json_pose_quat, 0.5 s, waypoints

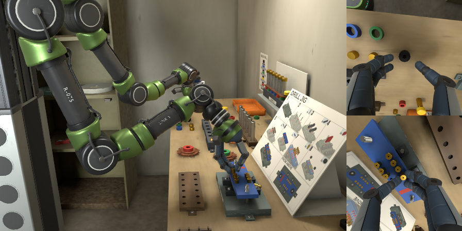R 566 -92 87, 14 -7 -99, -86 49 -16, 4, tips 0 -14 145, 12 10 147, -12 5 145. L 485 655 58, 1 0 -100, 4 100 0, 45, tips 0 32 145, 12 -31 147, -12 -31 147. Base. Camera 372 -987 531, 2 96 -29, 100 -3 -4
{"right": {"position": [0.566, -0.092, 0.087], "rotation": [0.043, -0.499, 0.863, -0.067], "gripper": 0.004, "thumb": [0.000, -0.014, 0.145], "index": [0.012, 0.010, 0.147], "middle": [-0.012, 0.005, 0.145]}, "left": {"position": [0.485, 0.655, 0.058], "rotation": [0.003, 0.018, 1.000, -0.001], "gripper": 0.045, "thumb": [0.000, 0.032, 0.145], "index": [0.012, -0.031, 0.147], "middle": [-0.012, -0.031, 0.147]}, "base": [0.000, 0.000, 0.000]}

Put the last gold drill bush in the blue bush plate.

{"right": {"position": [0.570, -0.094, 0.085], "rotation": [0.006, -0.500, 0.866, -0.004], "gripper": 0.000, "thumb": [0.000, -0.012, 0.144], "index": [0.012, 0.005, 0.145], "middle": [-0.012, 0.006, 0.146]}, "left": {"gripper": 0.046, "index": [0.012, -0.030, 0.147], "middle": [-0.012, -0.030, 0.146]}, "base": [0.000, 0.001, 0.000]}
